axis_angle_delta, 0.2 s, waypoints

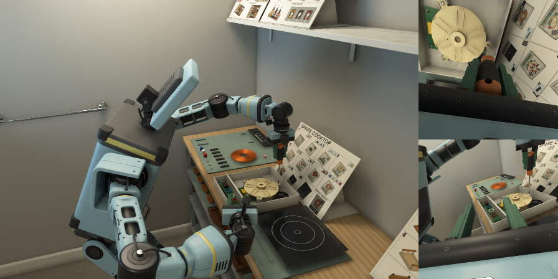R 442 -196 205, 1 100 -1, 100 -1 1, 50. L 646 151 188, 0 0 -100, 95 30 0, 33. Base. Camera 395 -1115 855, -5 91 -42, 100 3 -4

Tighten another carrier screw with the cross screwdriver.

right position: 0.0 0.0 0.0
left position: 0.1 0.0 -0.1; rotation: 0.00 -0.01 -1.00 27.8; gripper: 0.0
base: 0.0 0.0 0.0
